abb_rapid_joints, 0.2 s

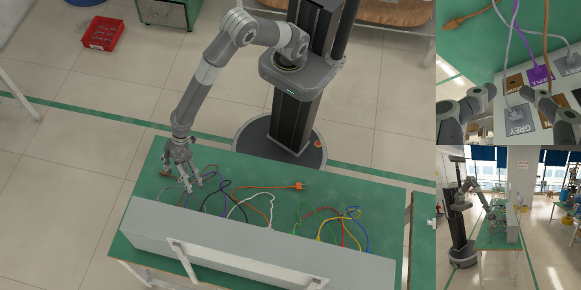R joints 8 41 -5 103 -124 -19 40, 717 -88 990, 45 9 -89, 4 99 11, 34, tips 0 -30 176, 30 125 157, 0 27 178, -30 124 157. Torso joints 878. Base. Camera 1091 554 2471, -35 -35 -87, -64 77 -5
MoveAbsJ [8.2,40.7,-4.6,103.4,-124.0,-19.0,40.3], vmax, fine, tool0;
g_MoveTo 33.6;
Set_thumb [0.0,-29.7,175.8];
Set_index [30.3,124.5,157.1];
Set_middle [0.0,27.2,178.2];
Set_ring [-30.3,124.3,156.9];
Set_torso [877.9];
Set_base [0.0,0.0,0.0];

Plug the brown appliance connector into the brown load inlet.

MoveAbsJ [9.1,40.0,-3.3,109.6,-118.6,-3.3,38.9], vmax, fine, tool0;
g_MoveTo 32.9;
Set_thumb [0.0,-29.2,175.9];
Set_index [30.3,124.8,156.8];
Set_middle [0.0,26.3,178.1];
Set_ring [-30.3,124.3,157.3];
